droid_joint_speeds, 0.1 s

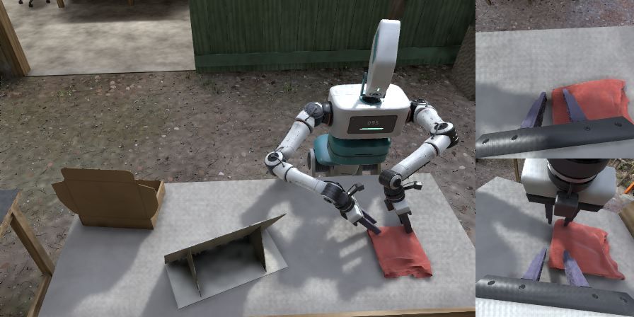R joints 68 41 -62 88 -75 66 -56, 539 -59 833, 9 73 -68, 99 1 14, 43. L joints 109 -4 -115 63 -79 95 154, 538 66 831, 12 43 -90, 99 1 14, 43. Torso joints 210. Base. Camera 1473 -596 2045, -75 0 -66, 2 100 -2

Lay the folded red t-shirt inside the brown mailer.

[-0.06, -0.03, -0.02, -0.06, -0.02, -0.05, -0.07, 0.67, -0.07, -0.01, -0.04, -0.01, -0.04, -0.06, 0.01, 0.67, 0.000, 0.000, 0.000, 0.00]
